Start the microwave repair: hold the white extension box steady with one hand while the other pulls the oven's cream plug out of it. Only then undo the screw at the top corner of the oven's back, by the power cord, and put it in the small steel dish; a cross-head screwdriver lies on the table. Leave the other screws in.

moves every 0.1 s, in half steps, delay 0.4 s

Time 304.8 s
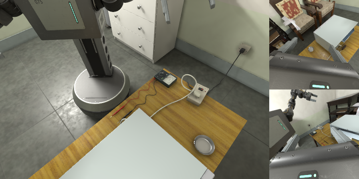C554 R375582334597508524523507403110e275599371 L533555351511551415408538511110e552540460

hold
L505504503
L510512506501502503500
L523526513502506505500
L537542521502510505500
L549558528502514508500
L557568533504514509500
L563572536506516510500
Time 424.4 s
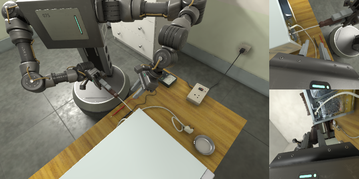C554 R461638345571500429492599492022e358638362 L488637339439577480479508597035e556580409

hold
R496500502
R494498506503500495500e488526514
R496498507529500468500e473568540
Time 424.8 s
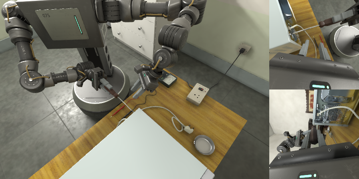C554 R461638345571501429479596480022e359636361 L488637339439577480479508597035e556580409

R497498505560500440500e471578550
R497500501573500424500
R500498500575500421500
R498498499575500421500e491540536
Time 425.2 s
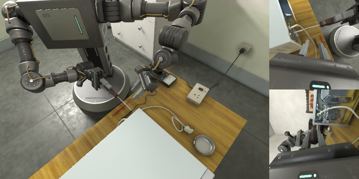C554 R460638346571501429482597483022e358638362 L488637338439577481479508597035e556580409

R497498501575500421500
R499500502578500420500
R500500500577498422500e501534539
R500498500575498421500
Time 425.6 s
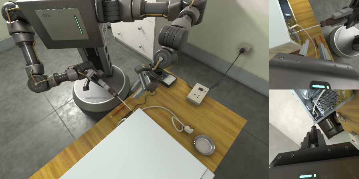C554 R460638346570499429535588533022e354652373 L488637339439577481479508597035e556580409

R498498499577500422500e506530542
R497500501578500420500
R498500499577500422500
R498500499574500422500e510522540
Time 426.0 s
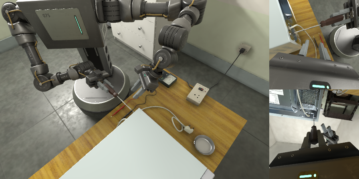C554 R460637346569497428570527566022e354660381 L488637339439577481479508597035e556580409

R500500500577500422500e509510521
R499500502577500422500e505500503
R500500500571500428500e504494493
R500498500543500453500
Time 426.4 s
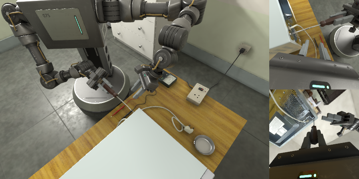C554 R460638346568498426562449559022e356667392 L488637339439577480479508597035e556580409

R500498500517500482500e500498496
hold
R500500500500500500500
hold
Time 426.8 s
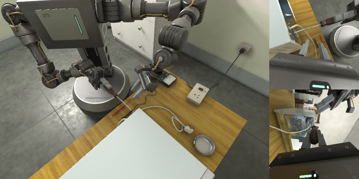C554 R460638346567500426521404520022e357667394 L488637339439577480479508597035e556580409

hold
hold
R501498498
R502498497
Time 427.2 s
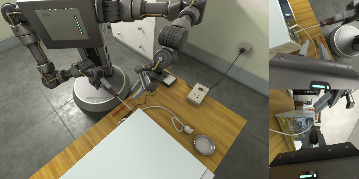C554 R460638346567500426518403516022e357667393 L488637339439577481479508597035e556580409

hold
R501500498
R501500498
R504500498491500508500
R503500499477500524500
R501498498460500542500
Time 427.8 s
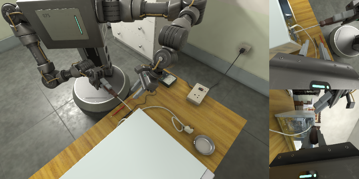C554 R460638345567500426518403516022e357667393 L488637339439577480479508597035e556580409

R502498497444500558500
R502498497432500567500
R502498497426500573500
R504498498428500574500
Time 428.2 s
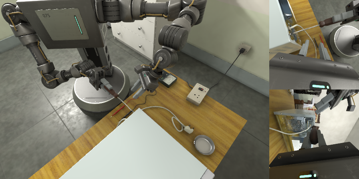C554 R461638345567499425525406524022e357666392 L488637339439577480479508597035e556580409

R505498496428500574500
R505498496426500573500
R503500495426498573500
R503500495425498575500
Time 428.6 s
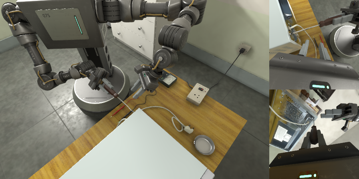C554 R461638345568498426564453561022e356661383 L488637339439577480479508597035e556580409

R505498496425500575500
R505498496426500573500
R505500496426500573500
R505500496426500573500
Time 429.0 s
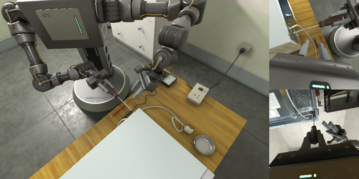C554 R461638345569497428572515568022e355656377 L488637339439577480479508597035e556580409

R505500496426500573500
R505498496429500572500
R505498496450500552500
hold
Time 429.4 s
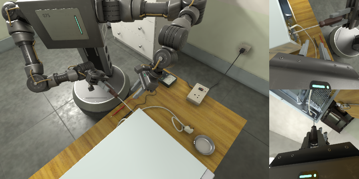C554 R461638345570498429541583538022e355648369 L488637339439577480479508597035e556580409

R504500493493498505500
hold
hold
R498500503
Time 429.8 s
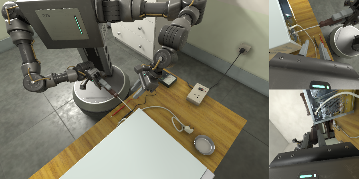C554 R461638345571500429503600503022e357643365 L488637339439577480479508597035e556580409

R493498508502500497500
R494498506529500468500
R496498502560500440500e492534526
R499500502573500424500
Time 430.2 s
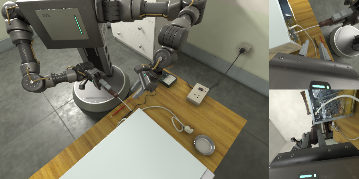C554 R461638345571500430501600501022e356642365 L488637339439577480479508597035e556580409

R500498500577500422500e494542535
R498500499577500422500
R497498501577500422500e497536537
R497500501575500421500
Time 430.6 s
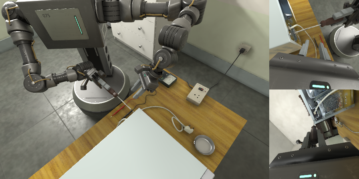C554 R460638346571499429522595521022e355647368 L488637339439577480479508597035e556580409

R500498500575500421500
R498500499577500422500e504534541
R498500499576500423500
R500500500574500422500
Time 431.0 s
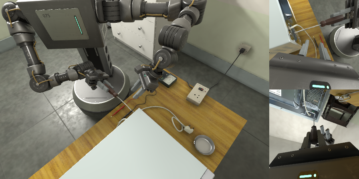C554 R460637346569497428568535564022e354657378 L488637339439577481479508597035e556580409

R499500502575500421500e508528546
R499500502577500422500
R498498499577500422500e506512526
R500500500575500421500e502502505
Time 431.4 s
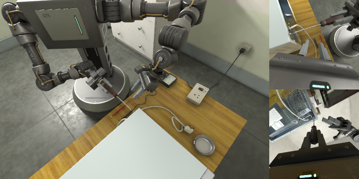C554 R460638346568498427569467565022e355663385 L488637339439577481479508597035e556580409

R500500500570500425500e500498496
R500500500545500454500
R499498502517500482500
R499500502
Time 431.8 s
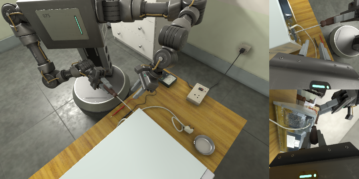C554 R459638346567500425524406522022e357667394 L488637339439577480479508597035e556580409

hold
hold
R500500500500500500500
hold
